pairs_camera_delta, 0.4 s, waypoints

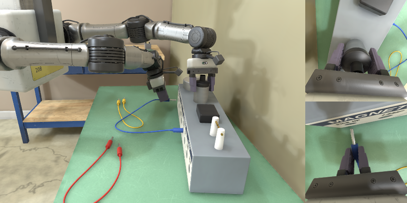R 49 -18 1009, 33 87 35, -4 39 -92, 14. L 175 -48 810, 3 99 14, -99 4 -13, 52. Base. Camera 1253, 1 -92 -39

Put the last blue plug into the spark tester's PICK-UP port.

R: position x=+9 y=-1 z=+0 rotation rx=+0.0 ry=-0.1 rz=+0.0 grip=-14 | L: position x=+0 y=+1 z=+1 rotation rx=+0.0 ry=-0.2 rz=+0.2 grip=-10 | base forward=+0 left=+0 turn_left=+0.0
